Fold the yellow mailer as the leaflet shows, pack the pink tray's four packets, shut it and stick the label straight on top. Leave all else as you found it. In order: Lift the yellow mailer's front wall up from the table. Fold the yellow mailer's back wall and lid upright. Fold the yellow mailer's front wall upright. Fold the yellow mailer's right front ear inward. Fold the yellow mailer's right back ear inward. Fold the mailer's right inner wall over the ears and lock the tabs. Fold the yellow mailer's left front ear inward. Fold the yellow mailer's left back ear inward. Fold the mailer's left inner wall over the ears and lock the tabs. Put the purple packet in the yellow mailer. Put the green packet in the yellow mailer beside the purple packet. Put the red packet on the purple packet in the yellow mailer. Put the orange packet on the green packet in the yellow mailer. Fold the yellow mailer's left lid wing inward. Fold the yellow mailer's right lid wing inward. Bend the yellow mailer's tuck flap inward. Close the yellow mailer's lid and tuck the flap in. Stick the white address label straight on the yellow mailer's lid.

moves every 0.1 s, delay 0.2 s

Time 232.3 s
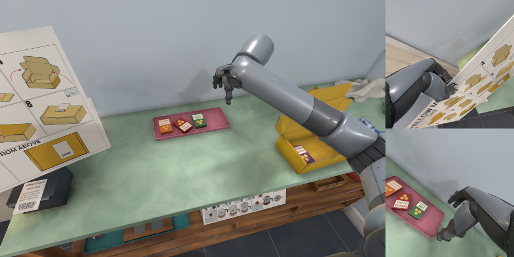C548 R526600388501600504474496596079t517499624i528595625m506595625r483595621e593580300 L390533318497595470542474413000t517461622i524448624m506449624r487449621e376521234

R470544507
R485538503501500500500
R495531500
R499518498
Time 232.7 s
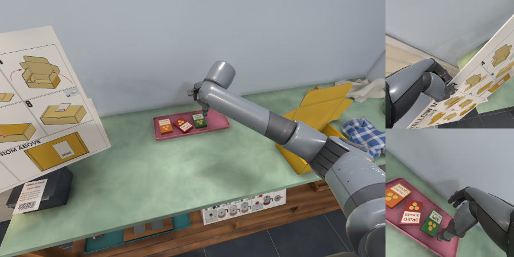C548 R508621394502600505474495596079t517499624i528595625m506595625r483595621e578589304 L390534318497595470542474413000t517461622i524448624m506449624r487449621e376521233

R499506498
hold
hold
hold
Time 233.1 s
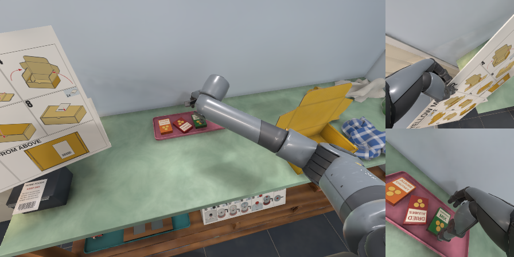C548 R508628394502600506474495596079t517499624i528595625m506595625r483595621e578591303 L390533318497595470542474413000t517461622i524448624m506449624r487449621e376521234

R502509500499501499500t500498499i500502500m500502500r500502500
R504518500497502499500
R504519500
R502515500499501500500t500499500
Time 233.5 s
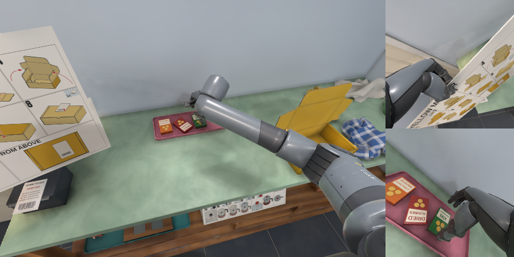C548 R508630394503600505475496597081t517498624i528596625m506596625r483596621e577592303 L390533318497595470542474413000t517461622i524448624m506449624r487449621e376521234

R501512500e500501500
R500510499
hold
R500502500
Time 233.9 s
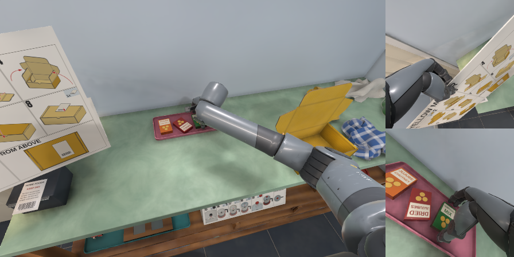C548 R509636394503600503476498597083t517497623i528596625m506597625r483597621e576593302 L390533318497595470542474413000t517461622i524448624m506449624r487449621e376521234

hold
hold
R500501499t500503500i500496500m500497500r500496500
Rt500509500i499491500m500492500r501491500
